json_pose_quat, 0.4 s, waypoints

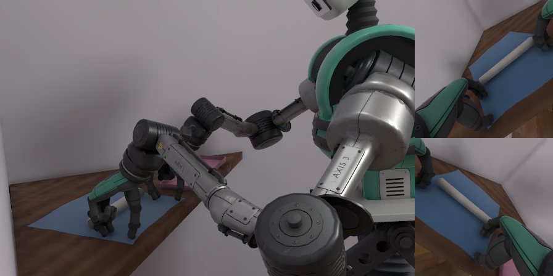R 469 -19 896, -1 0 -100, 99 -10 -1, 40, tips 15 19 124, 24 74 125, 6 74 125, -10 40 66, -21 39 59. L 501 190 896, -1 -1 -100, -98 20 1, 40, tips 15 -19 124, 24 -74 125, 6 -75 125, -10 -40 66, -21 -39 60. Base. Camera 178 890 1234, 20 -96 -21, -98 -20 -2
{"right": {"position": [0.469, -0.019, 0.896], "rotation": [0.001, -0.743, -0.669, 0.005], "gripper": 0.040, "thumb": [0.015, 0.019, 0.124], "index": [0.024, 0.074, 0.125], "middle": [0.006, 0.074, 0.125], "ring": [-0.010, 0.040, 0.066], "little": [-0.021, 0.039, 0.059]}, "left": {"position": [0.501, 0.190, 0.896], "rotation": [0.005, 0.632, -0.775, 0.000], "gripper": 0.040, "thumb": [0.015, -0.019, 0.124], "index": [0.024, -0.074, 0.125], "middle": [0.006, -0.075, 0.125], "ring": [-0.010, -0.040, 0.066], "little": [-0.021, -0.039, 0.060]}, "base": [0.000, 0.000, 0.000]}

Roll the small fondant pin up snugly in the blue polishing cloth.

{"right": {"position": [0.470, -0.020, 0.893], "rotation": [0.001, -0.744, -0.669, 0.004], "gripper": 0.034, "thumb": [0.015, 0.023, 0.124], "index": [0.024, 0.071, 0.125], "middle": [0.006, 0.071, 0.125]}, "left": {"position": [0.501, 0.190, 0.893], "rotation": [0.005, 0.632, -0.775, 0.001], "gripper": 0.034, "thumb": [0.015, -0.024, 0.124], "index": [0.023, -0.070, 0.125], "middle": [0.006, -0.071, 0.125], "ring": [-0.010, -0.040, 0.067], "little": [-0.021, -0.040, 0.060]}}
